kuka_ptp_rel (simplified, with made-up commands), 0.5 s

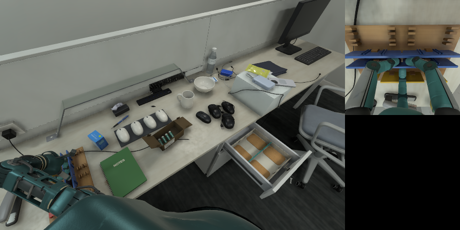R joints -110 49 51 -36 -83 -115, -55 560 798, 0 -1 -100, -72 -70 0, 18, tips 0 -18 153, 15 9 153, -15 9 153. Torso joints 579. Base. Head 41 49. Camera 88 51 1471, 49 43 -76, 66 -75 0

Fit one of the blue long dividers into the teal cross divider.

GRIP(0.0)
SET_thumb({thumb_x 0.0, thumb_y 6.9, thumb_z 0.7})
SET_index({index_x -7.6, index_y -4.7, index_z 0.9})
SET_middle({middle_x 7.1, middle_y -3.9, middle_z 0.2})
